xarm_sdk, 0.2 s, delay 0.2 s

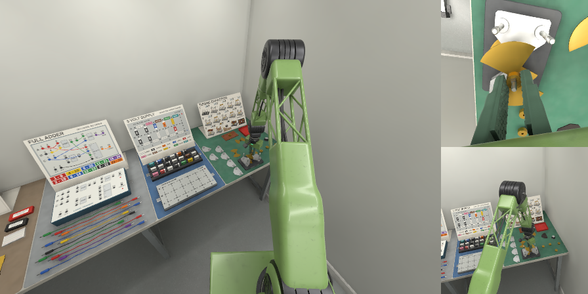R 826 -47 82, -1 -2 -100, 62 78 -3, 17. Base. Head -1 44. Camera 22 193 920, 73 -1 -69, -2 -100 0
arm.set_servo_cartesian([826.4, -47.0, 81.7, -178.5, 0.3, 141.7])
arm.set_gripper_position(142)
base.move(0.0, 0.0, 0.0)
head.move(-1.2, 43.5)

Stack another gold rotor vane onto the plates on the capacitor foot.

arm.set_servo_cartesian([826.7, -47.0, 46.0, -178.5, 0.3, 141.7])
arm.set_gripper_position(80)
head.move(-1.3, 43.6)
